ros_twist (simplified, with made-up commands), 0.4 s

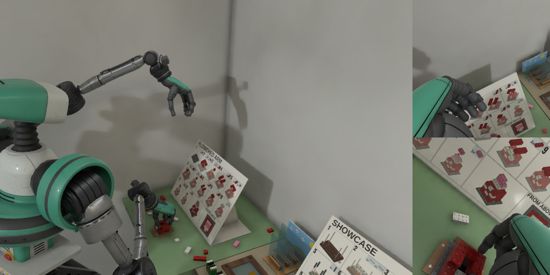R 434 -169 39, 2 2 -100, 88 -47 1, 18, tips 15 26 124, 14 72 125, 6 46 63, -10 42 56, -22 42 51. L 509 -197 500, -27 -22 -94, -82 57 10, 45, tips 15 -17 124, 21 -77 125, 4 -77 125, -13 -77 122, -28 -80 109. Base. Camera -427 -862 878, 79 47 -38, 52 -85 3

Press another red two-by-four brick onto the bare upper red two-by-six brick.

right_twist: {linear: {x: 0.018, y: -0.016, z: 0.052}, angular: {x: -0.05, y: -0.05, z: 0.00}}
right_gripper: {position: 0.026}
right_thumb: {thumb_x: 0.000, thumb_y: -0.018, thumb_z: 0.000}
right_index: {index_x: 0.000, index_y: 0.004, index_z: 0.000}
right_middle: {middle_x: 0.000, middle_y: -0.003, middle_z: 0.015}
right_ring: {ring_x: 0.001, ring_y: -0.006, ring_z: 0.012}
right_little: {little_x: 0.001, little_y: -0.006, little_z: 0.017}
left_twist: {linear: {x: 0.000, y: 0.000, z: 0.000}, angular: {x: 0.00, y: 0.00, z: 0.00}}
left_gripper: {position: 0.045}
left_thumb: {thumb_x: 0.000, thumb_y: 0.000, thumb_z: 0.000}
left_index: {index_x: 0.000, index_y: 0.000, index_z: 0.000}
left_middle: {middle_x: 0.000, middle_y: 0.000, middle_z: 0.000}
left_ring: {ring_x: 0.000, ring_y: 0.000, ring_z: 0.000}
left_little: {little_x: 0.000, little_y: 0.000, little_z: 0.000}
cmd_vel: {linear: {x: 0.000, y: 0.000}, angular: {z: 0.000}}
